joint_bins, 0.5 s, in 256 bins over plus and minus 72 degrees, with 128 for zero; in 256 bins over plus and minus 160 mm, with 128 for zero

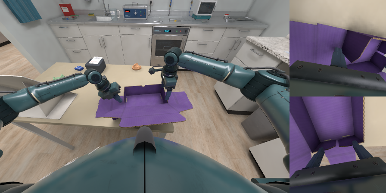R joints 78 29 -82 88 80 -91 -38, 502 -116 891, 1 1 -100, 99 11 1, 87. L joints 65 47 -79 95 88 -65 50, 486 150 832, 6 -41 -91, 10 -90 42, 0. Torso joints 370. Base. Head 0 49. Camera 106 0 1295, 66 0 -75, 0 -100 0

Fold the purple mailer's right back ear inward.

128 128 128 128 128 128 128 204 100 168 139 155 165 158 89 0 129 128 128 128 128 128
